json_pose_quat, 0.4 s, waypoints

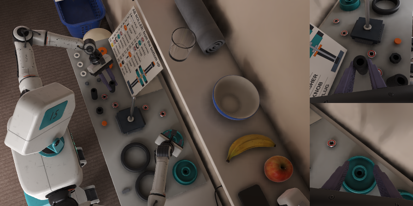R 630 -66 90, 51 34 -79, 56 -83 0, 67. L 423 318 109, 25 -56 -79, -91 -41 0, 32. Base. Camera 186 -373 1586, 26 32 -91, 92 -38 13
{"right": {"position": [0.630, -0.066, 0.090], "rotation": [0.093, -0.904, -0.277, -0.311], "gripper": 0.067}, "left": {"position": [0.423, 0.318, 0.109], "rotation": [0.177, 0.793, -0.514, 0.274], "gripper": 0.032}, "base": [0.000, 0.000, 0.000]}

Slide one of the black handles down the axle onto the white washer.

{"left": {"position": [0.434, 0.245, 0.247], "rotation": [0.165, 0.815, -0.480, 0.280], "gripper": 0.022}}
